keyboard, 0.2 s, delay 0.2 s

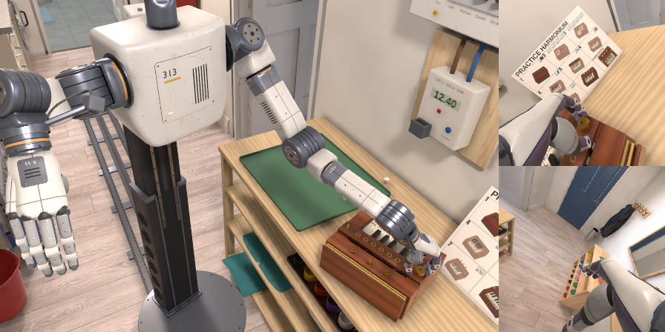R -280 479 439, 0 100 0, 37 0 -93, 96, tips 15 -12 123, 21 106 124, 4 106 125, -13 107 122, -28 104 102. L 463 914 717, 0 100 0, -99 0 -12, 32, tips 15 -25 125, 24 -71 126, 7 -72 126, -10 -40 62, -22 -40 57. Base. Camera 1056, 0 61 79, 100 0 0

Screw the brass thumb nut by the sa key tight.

L> d21 w9 x3 index -1 0 0 middle 0 1 0
